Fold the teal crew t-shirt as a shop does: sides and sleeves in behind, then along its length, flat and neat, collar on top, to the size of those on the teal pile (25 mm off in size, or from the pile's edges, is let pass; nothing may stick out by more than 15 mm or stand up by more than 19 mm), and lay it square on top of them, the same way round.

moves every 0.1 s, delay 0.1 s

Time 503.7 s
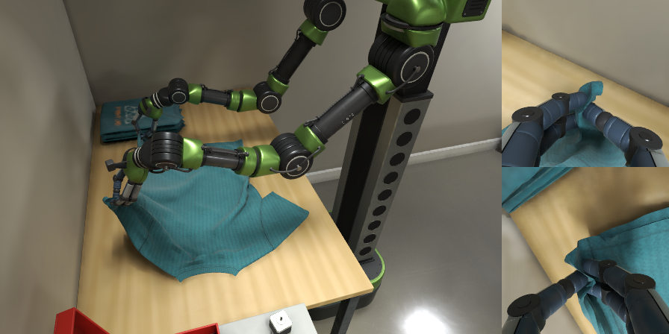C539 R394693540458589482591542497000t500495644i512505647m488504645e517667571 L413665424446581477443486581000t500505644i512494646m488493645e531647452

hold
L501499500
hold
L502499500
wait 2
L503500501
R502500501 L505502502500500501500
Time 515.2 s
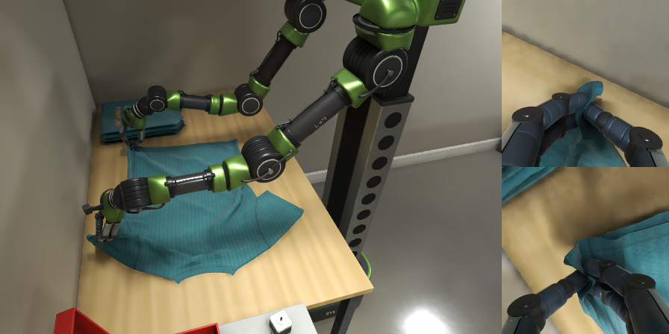C539 R382705537474596489596526499000t500495644i512505647m488504645e497666564 L393702420453586479442488581000t500505644i512494646m488493645e511645447

R498504500 L500512500
L501507501
R500500501500500500500 L502503501
R501499500 L502501501
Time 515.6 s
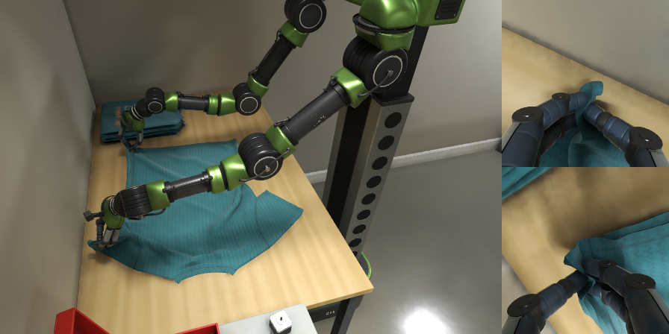C539 R381707537474596489597526499000t500495644i512505647m488504645e497665564 L393707420453586479442488581000t500505644i512494646m488493645e510644446

R501499500
hold
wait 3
L502503501500500501500t500475483i500522488m500516491
L502507501t500497495i500501496m500499498
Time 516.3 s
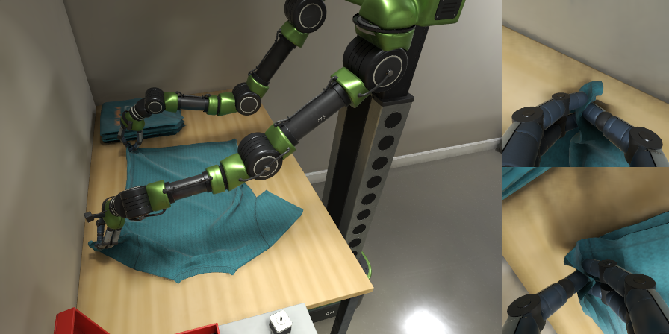C539 R381707537474596489597526499000t500495644i512505647m488504645e497665564 L393707420453586479442488581000t500505644i512494646m488493645e510643446

L502510501500500502500t500524501i500477500m500478502
L502508500499500502500t500532502i500473501m500470502
L502505500499500502500t500534502i500468501m500471502
Lt500518500i500483500m500485500
